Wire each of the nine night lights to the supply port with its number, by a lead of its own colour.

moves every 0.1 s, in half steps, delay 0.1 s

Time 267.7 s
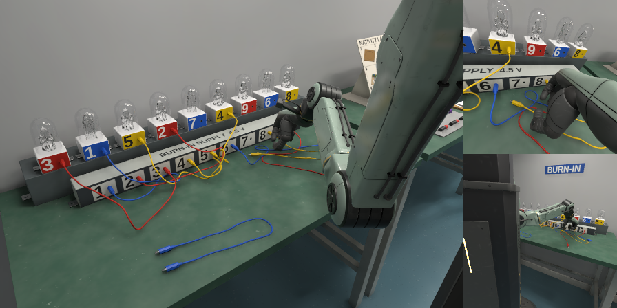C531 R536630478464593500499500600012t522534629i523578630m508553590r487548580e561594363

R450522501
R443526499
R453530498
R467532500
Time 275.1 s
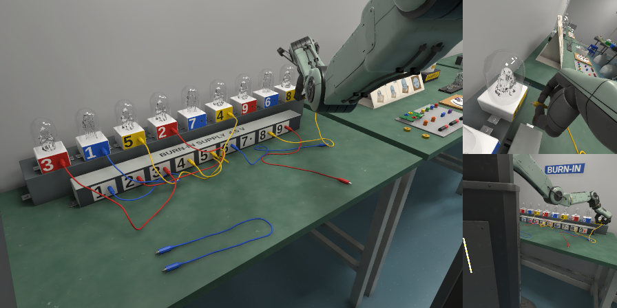C531 R570616541483595524582500557000t522542629i525565631m508555575r486552566e559563421

R493500510508508505500m500500501r500499501
R491502511508508505500
R491500511508508505500
R491498511507508504500
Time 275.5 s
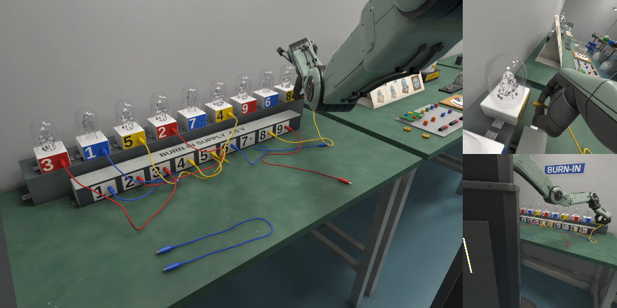C531 R568616543481594529585500553000t522542629i525565631m508555575r486552567e558563421

R491498511504506500500
R491498511501506498500
R492498509500506500500
R494500506t502511495i502490494m500499500
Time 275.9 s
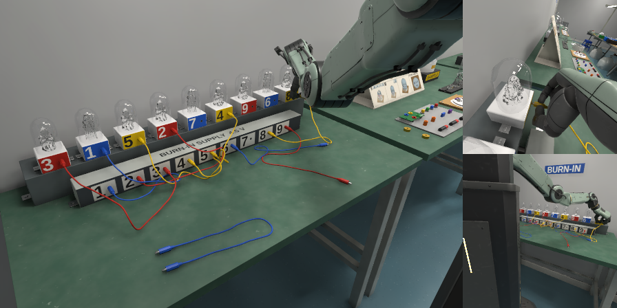C531 R567616546482593533587500549000t521542629i525565631m508555575r486552567e556560422

Rt503513494i502488493
Rt504515492i503486491
Rt504517491i504484490
Rt504522488i504481487
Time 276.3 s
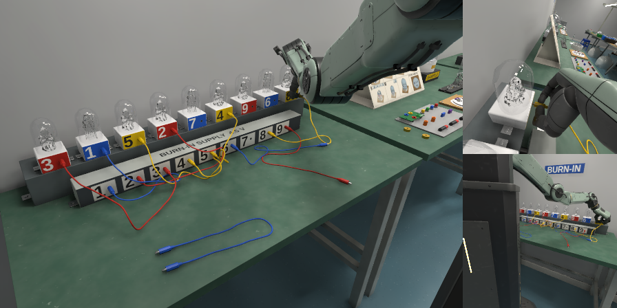C531 R566616546482592534588500547000t521542629i525565631m508554575r486552567e556559423

Rt505524486i505478485
Rt505525486
R494498506498500499500
R491498511498502499500
R490500512
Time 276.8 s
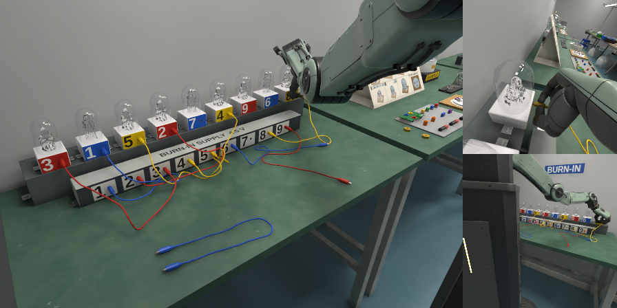C531 R566616546482593533588500547000t521542629i525565631m508554575r486552567e556558424

R490500512498502499500
R490498512
R487498516
R486496515500500500500
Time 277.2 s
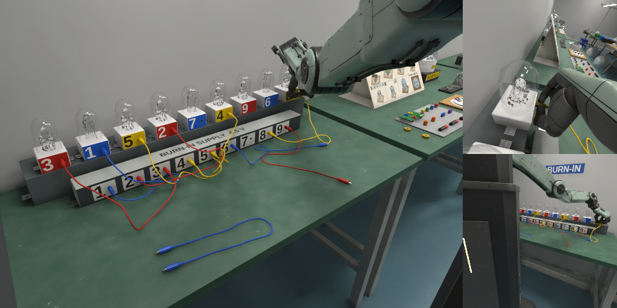C531 R565616547483593532589500546000t520543629i525565631m508554575r486552567e555554426

R487494513
hold
hold
R494498506
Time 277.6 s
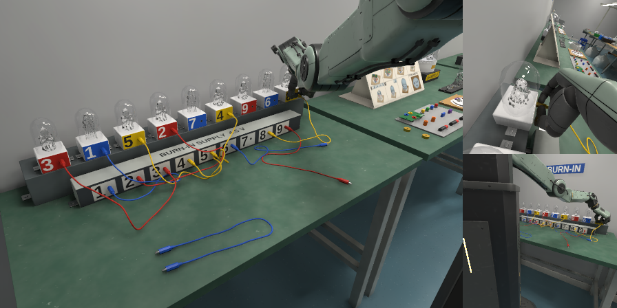C531 R565616548483593532589500545000t518543628i525565631m508554575r486552567e554553427

R499500502500500500500t506518490i504482488
R499500502t501506497i501493497
Rt499500500i500500501
Rt500499500i500501500
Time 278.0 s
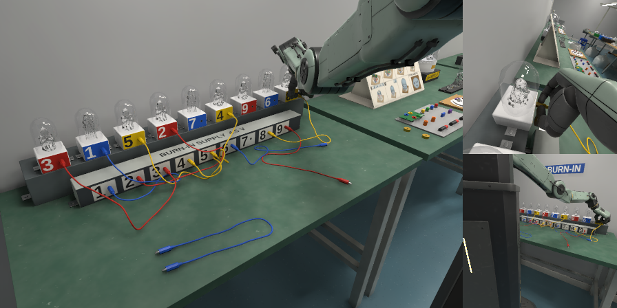C531 R565616548483593533589500545000t518543629i525565631m508554575r486552567e555554426

hold
Rt501499499i500501499
Rt501497500i500502500
Rt502493501i499508499m500499504r500499503
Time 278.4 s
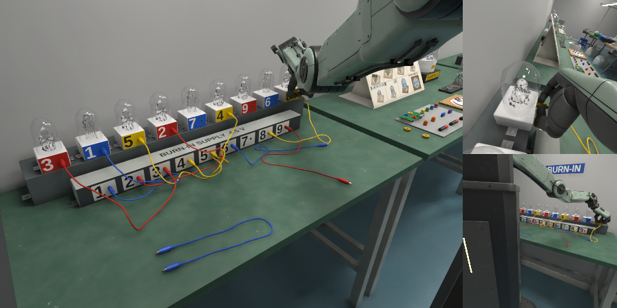C531 R565616548483593532589500545001t518541628i524568631m508554575r486552567e554554427

Rt502491501i498513499m500499507r500499506
Rt503495500i499510499m500501508r500499506
Rt502499499i500503500m500500507r500499507
Rm499499506r500499506
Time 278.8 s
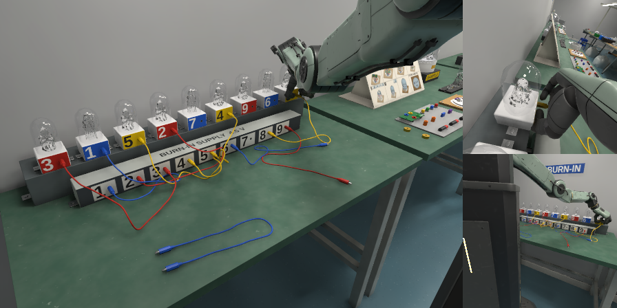C531 R565616548483593532589500545015t520533629i523580630m508553582r487550573e554554427

Rt502501500m499499505r500498505
Ri500499500m500500503
R501498498t502501500
R506488494t502501500
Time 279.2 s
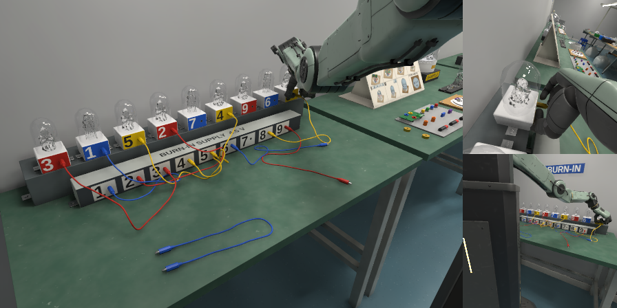C531 R565616548483593532589500545013t521533629i524579630m508552589r487548579e555554427

R511480486
R518478476
R522480469t499501500
R521484471
